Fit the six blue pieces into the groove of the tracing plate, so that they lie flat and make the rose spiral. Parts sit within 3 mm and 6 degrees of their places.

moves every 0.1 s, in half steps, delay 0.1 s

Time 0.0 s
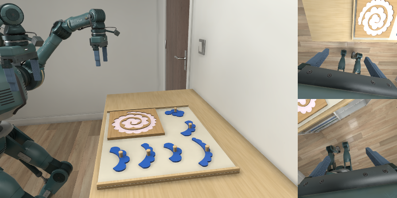C521 R397546414500600500492500400110e344511365 L441548503500600500492500400110e381508546

hold
B504499503
B513498510
B525496519
B538494529
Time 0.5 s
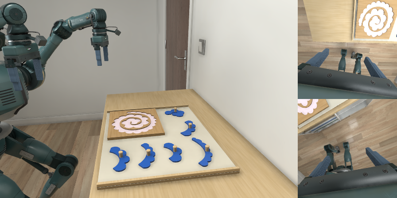C521 R403546415501600500495500400110e352511365 L444548506500600500495500400110e384508547

B549493537
B556492542
B561492546
B564492548
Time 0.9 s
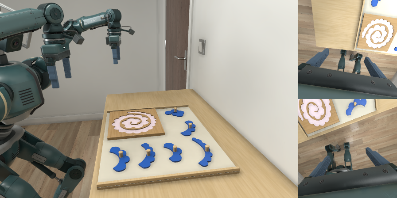C521 R433546422500600500507500400110e388511366 L463548517500600500508500400110e397508551

B563492547
B559492545
B552493540
B544494534
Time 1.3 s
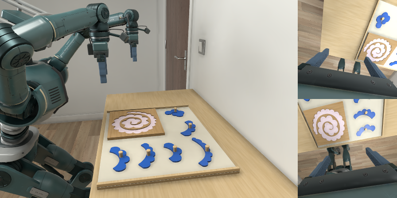C521 R465547435500600500520500402110e427511372 L482548532500600500521500402110e412508557

B533495525
B521496516
B508498507
hold
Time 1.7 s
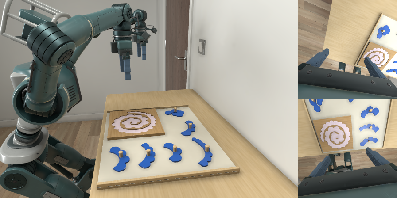C521 R477547441500600500526500403110e443511377 L488549539500600500526500403110e417508560

hold
hold
hold
hold
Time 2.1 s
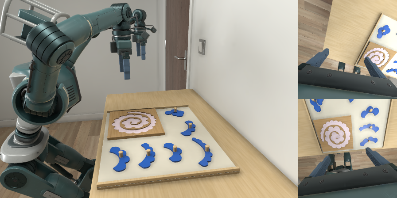C521 R476546440500600500526500403110e442511376 L488548539500600500526500403110e417508560

hold
R502500500
R509498505500506500500
R522496513500514498500
R537496521501522496500e523498525
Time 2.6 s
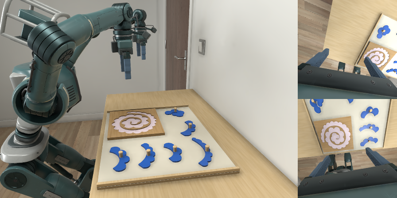C521 R478546442501600500521500402110e443510378 L488548539500600500526500403110e417508560

R550496529501530494500e533502535
R565498539501538494500e540502548
R576502549501544494500e546504561
R583508556501550494500e553510570
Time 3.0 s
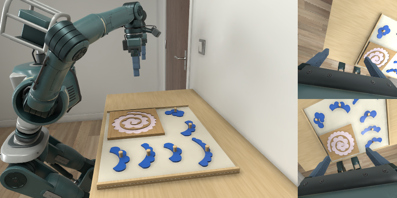C521 R492545450505600500494500400110e452511388 L488548539500600500526500403110e417508560

R588516563503556492500e556520576
R591528569505560493500e557528581
R589540573507562495500e557538587
R583550574506562497500e552548588
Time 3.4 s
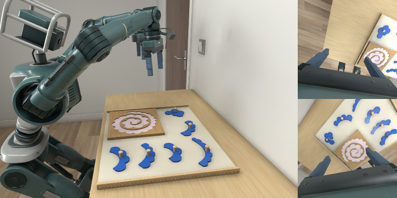C521 R511551465508600500452504412110e464517406 L488548539500600500526500403110e417508560

R575562573506564499500e548558588
R567572570506564501500e540562586
R556580562506562503500e531566579
R543584554505558505500e524566572
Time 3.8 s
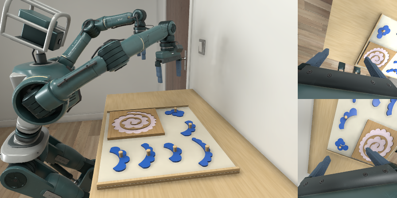C521 R525565479507600500418506444110e473530425 L488548539500600500526500403110e417508560

R532584547503552506500e517564565
R523578540501546506500e508558556
R514568530501538504500e508546544
R507554521499530504500e502538531
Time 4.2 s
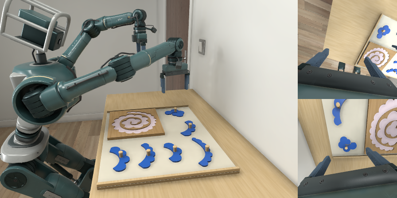C521 R530582488502600500403502475110e475542438 L488548539500600500526500403110e417508560

R504538513499522504500
R501522506500512502500
R499508504
hold
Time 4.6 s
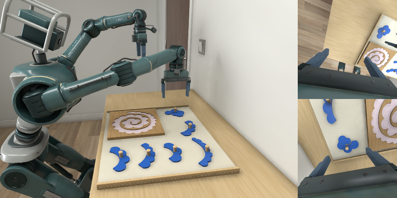C521 R531587490500600500401500486110e475546441 L488548539500600500526500403110e417508560

hold
R502504500500500500460
R503526505500500500460
R503552510500500500460
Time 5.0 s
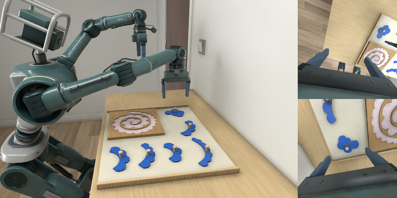C521 R531590490500600500401500486098e475547441 L488548539500600500526500403110e417508560

R503568510500500500460
R501572504500500500460
R500562498500500500460
R498544498500500500461
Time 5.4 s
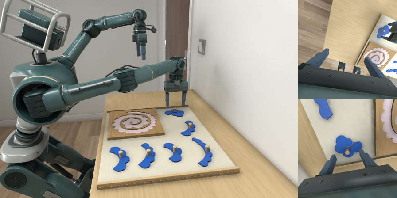C521 R531604492500600500401500486062e477554440 L488548539500600500526500403110e417508560

R498522500
R500508500
hold
hold
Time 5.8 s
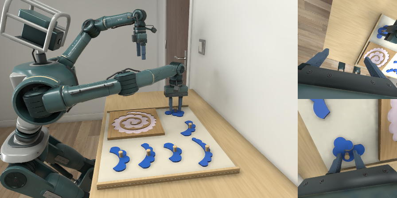C521 R531607492500600500401500486032e478555439 L488548539500600500526500403110e417508560

R500498502500500500468
hold
hold
hold
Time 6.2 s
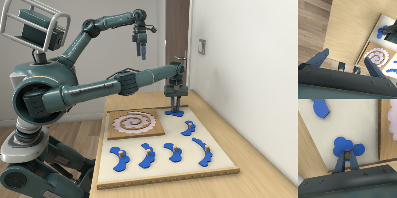C521 R531607492500600500401500486014e477555439 L488548539500600500526500403110e417508560

R500496500
R500478500
R496454497500498500500
R481436489500486500500
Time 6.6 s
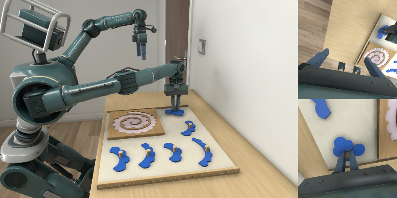C521 R531602492500600500401500485013e477553439 L488548539500600500526500403110e417508560

R461434478500474500500
R440454467500460500500
R425476459502448500500
R416488454502438502500
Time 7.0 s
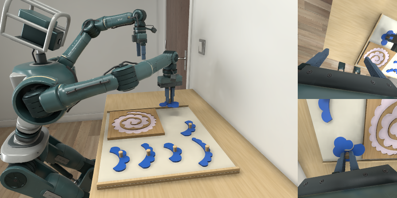C521 R519592485501600500409501458013e479545422 L488548539500600500526500403110e417508560

R412494453500430502500
R410498453500424502500
R412500453500422502500
R410500451500420502500
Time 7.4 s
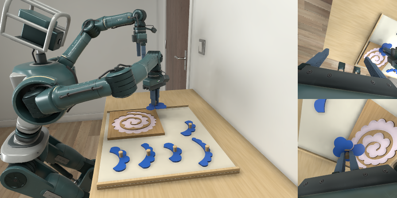C521 R500591475501600500443501417013e477545403 L488548539500600500526500403110e417508560

R408500451500422502500
R410504453500428502500e482502441
R417510456500440502500
R429518462500454500500
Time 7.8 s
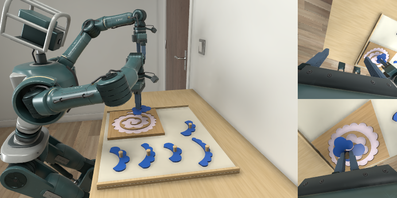C521 R484592466500600500487500401013e475546393 L488548539500600500526500403110e417508560

R443528472500466502500
R462534481500478502500
R483536492500488502500
R494528497500494500500
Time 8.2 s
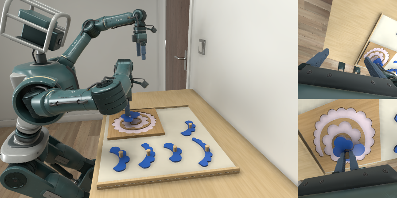C521 R474599460500600500510500400013e472550385 L488548539500600500526500403110e417508560

R498514500
hold
hold
R503508505498504500500
R507516507496506499500
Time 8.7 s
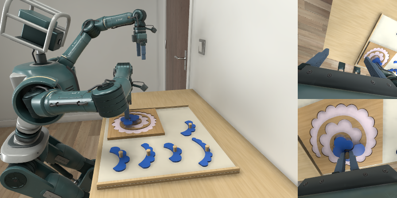C521 R473601460500600500511500401013e473551385 L488548539500600500526500403110e417508560

R505516507
R502512502
R500508500
R500508500
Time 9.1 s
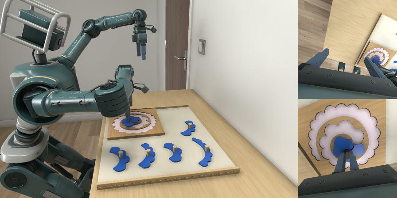C521 R474604461500600499508499400013e474552387 L488548539500600500526500403110e417508560

R500508500
R500508500
hold
R500502500
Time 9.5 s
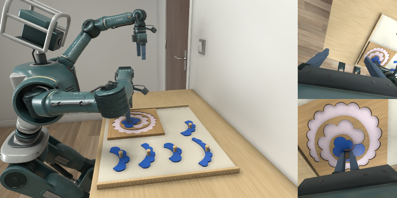C521 R474606461500600499508499400013e474553387 L488548539500600500526500403110e417508560

hold
hold
R500502500500500500519
hold
hold
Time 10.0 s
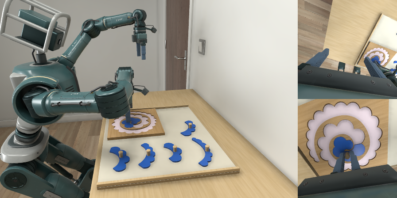C521 R474606461500600499508499400023e474553387 L488548539500600500526500403110e417508560

hold
R500488500
R502466498
R514454484500504498500
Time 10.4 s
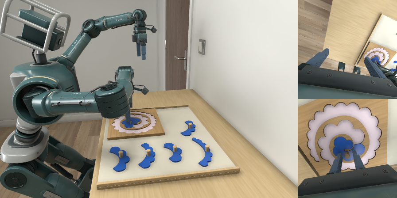C521 R474603461500600499509499400032e474552386 L488548539500600500526500403110e417508560

R536456459500508498500e479482465
R556468433500514500500e469492445
R570484415500518502500e464506436
R578494406500524500500
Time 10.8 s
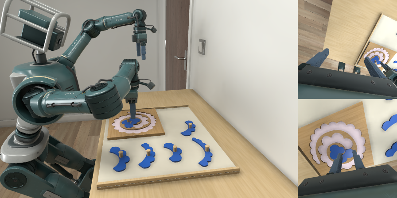C521 R485596448500600499499499400032e468550376 L488548539500600500526500403110e417508560

R580500404500526500500
R578500404500528500500
R578502404498528500500
R575502410498526500500
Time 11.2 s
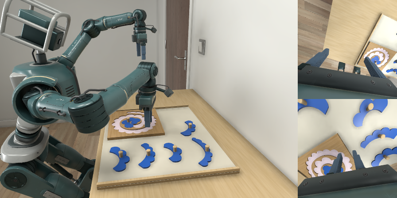C521 R502595428500600500479500402032e461554366 L488548539500600500526500403110e417508560

R570502415500522500500
R563502424500518498500e491500491
R556504435498514498500e495496495
R546508446498510498500
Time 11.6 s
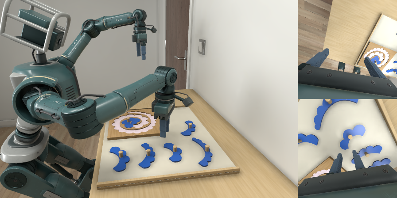C521 R516596411500600500465500406032e459554364 L488548539500600500526500403110e417508560

R536516457500506500500
R522516471500504500500
R510508489
R502502498
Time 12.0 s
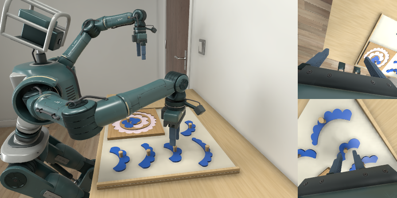C521 R521598405499600500462500407032e459555364 L488548539500600500526500403110e417508560

hold
hold
R503512508
R504524513
R503532508
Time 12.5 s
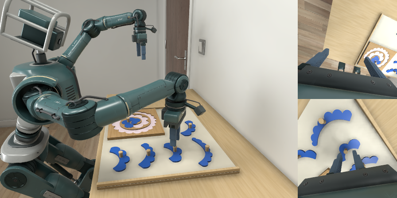C521 R521599406500600500462500407032e459556364 L488548539500600500526500403110e417508560

R501532504
R500528500
R500520500
R500510500
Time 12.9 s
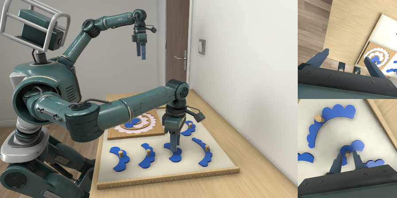C521 R522606407500600500462500407032e460558364 L488548539500600500526500403110e417508560

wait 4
R500500500500500500468
hold
hold
hold
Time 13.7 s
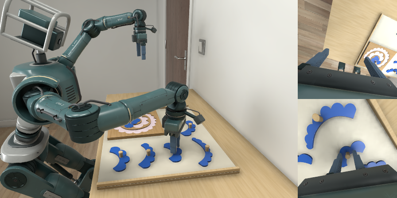C521 R522607407500600500462500407032e460558364 L488548539500600500526500403110e417508560

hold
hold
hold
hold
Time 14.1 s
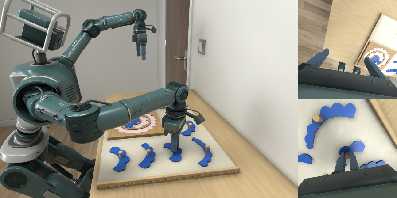C521 R522607407500600500462500407014e460558364 L488548539500600500526500403110e417508560

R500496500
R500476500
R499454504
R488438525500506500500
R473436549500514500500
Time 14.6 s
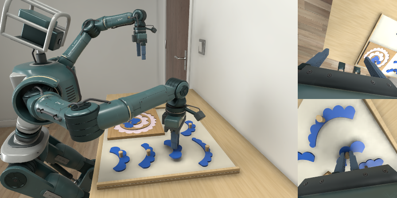C521 R522602407500600500462500407014e460557365 L488548539500600500526500403110e417508560

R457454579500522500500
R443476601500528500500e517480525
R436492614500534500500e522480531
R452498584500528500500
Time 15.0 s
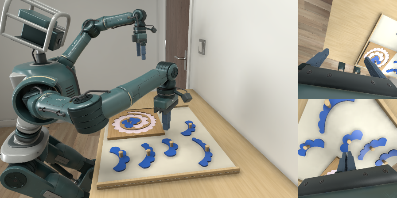C521 R513593422500600500449500414000e462552368 L488548539500600500526500403110e417508560

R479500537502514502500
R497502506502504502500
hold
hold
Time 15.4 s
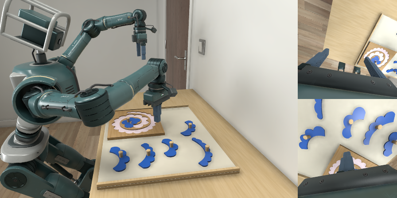C521 R507592433500600500438500421000e465551372 L488548539500600500526500403110e417508560

R510502483500498500532
R521506465500496500500
R531508450500492500500
R536510442500486500500
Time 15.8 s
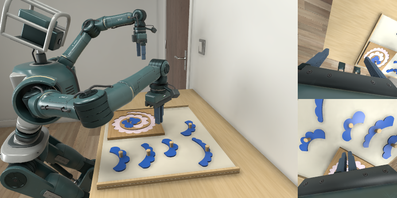C521 R510593428500600500440500420015e464552370 L488548539500600500526500403110e417508560

R537510440500486500500
R534514444500488500500
R526518455498490498500
R519520468498494498500
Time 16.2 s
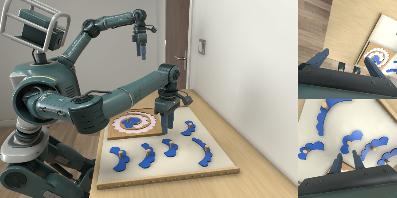C521 R517596417500600500448500415032e462554367 L488548539500600500526500403110e417508560

R510512483
R505504495
R500500500500500500500
R500500500
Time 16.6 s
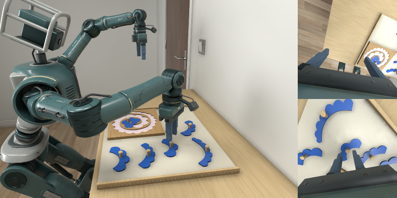C521 R519598413500600500450500414032e461555366 L488548539500600500526500403110e417508560

hold
R500504500
R500522502
R498540502
R498544502
R500536500
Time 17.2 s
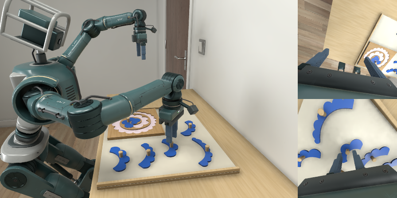C521 R519604414500600500450500414032e461557366 L488548539500600500526500403110e417508560

R500520500
R500508500
hold
hold
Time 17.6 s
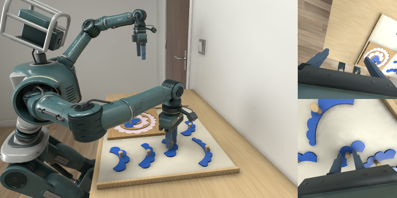C521 R519607414500600500450500414032e461558366 L488548539500600500526500403110e417508560

R500500500500500500468
hold
hold
hold
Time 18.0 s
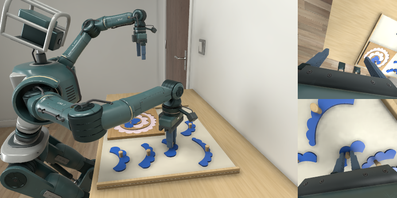C521 R519607414500600500450500414014e461558366 L488548539500600500526500403110e417508560

hold
hold
R500496500
R500478500
R497456504
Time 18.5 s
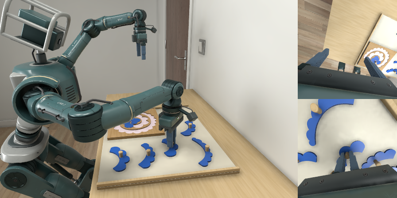C521 R519606414500600500450500414014e461558366 L488548539500600500526500403110e417508560

R490440517500504500500e505476509
R479436537500508500500e506470513
R462452567500516500500e513476520
R447474592500522502500e518482527
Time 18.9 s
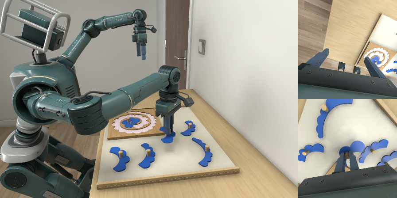C521 R514594422501600500444500417014e463553368 L488548539500600500526500403110e417508560

R439490603502528502500e524486534
R437498604502530500500e525488538
R440500599502530500500e526484544
R445504591500526500500
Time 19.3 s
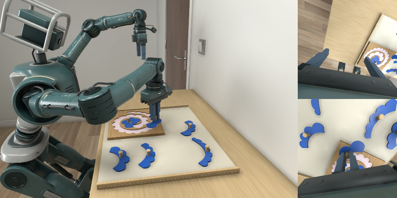C521 R503593441500600500430500429014e467550374 L488548539500600500526500403110e417508560

R452508580500522500500
R460516567502518502500
R470526552502512502500
R479534535502506500500
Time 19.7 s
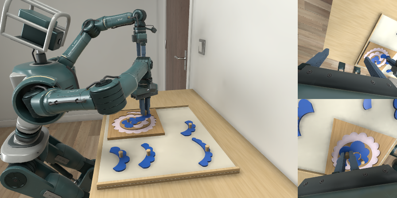C521 R493596458500600499420499441014e473549386 L488548539500600500526500403110e417508560

R487536518500504500500
R495530505500502500500
R500518500
hold
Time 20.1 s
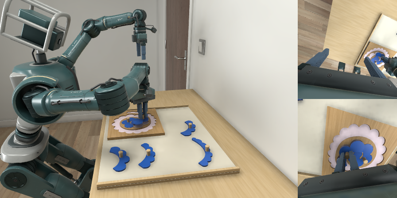C521 R491602460500600500418500442014e474551387 L488548539500600500526500403110e417508560

hold
hold
R500506500
R500512500498500498500
R500514500
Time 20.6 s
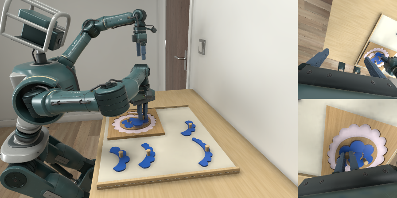C521 R491604460500600499418500442014e474552387 L488548539500600500526500403110e417508560

R500510500
R500508500
R500508500
hold
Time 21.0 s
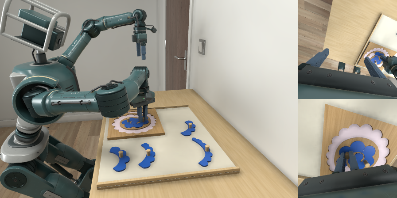C521 R491605460501600499419500442014e474552387 L488548539500600500526500403110e417508560

hold
R500502500500500500518
hold
hold
